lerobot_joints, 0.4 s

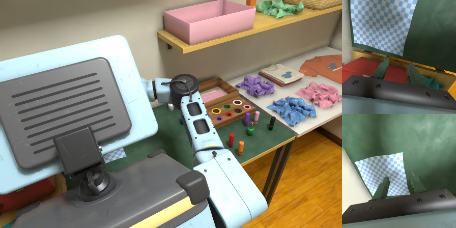R joints 138 20 -98 90 -82 85 -20, 553 -63 140, 13 0 -99, -99 1 -13, 53. L joints 129 28 -86 95 90 -94 -24, 554 111 140, 13 0 -99, -99 1 -13, 52. Torso joints 325. Base. Camera -158 -39 762, 71 -32 -63, -46 -89 -7
{"right_j1.pos": 138.0, "right_j2.pos": 20.3, "right_j3.pos": -97.5, "right_j4.pos": 90.5, "right_j5.pos": -82.2, "right_j6.pos": 85.3, "right_j7.pos": -20.3, "right_grip.pos": 48, "left_j1.pos": 129.4, "left_j2.pos": 27.9, "left_j3.pos": -85.9, "left_j4.pos": 94.6, "left_j5.pos": 90.0, "left_j6.pos": -93.8, "left_j7.pos": -23.9, "left_grip.pos": 47, "t1.pos": 325.3, "forward.pos": 0.0, "left.pos": 0.0, "turn_left.pos": 0.0}

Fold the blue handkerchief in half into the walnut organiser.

{"right_j1.pos": 133.8, "right_j2.pos": 17.4, "right_j3.pos": -98.2, "right_j4.pos": 76.9, "right_j5.pos": -82.5, "right_j6.pos": 85.2, "right_j7.pos": -30.3, "right_grip.pos": 48, "left_j1.pos": 126.6, "left_j2.pos": 20.2, "left_j3.pos": -86.6, "left_j4.pos": 77.5, "left_j5.pos": 88.8, "left_j6.pos": -92.9, "left_j7.pos": -33.4, "left_grip.pos": 47, "t1.pos": 325.3, "forward.pos": 0.0, "left.pos": 0.2, "turn_left.pos": 0.0}
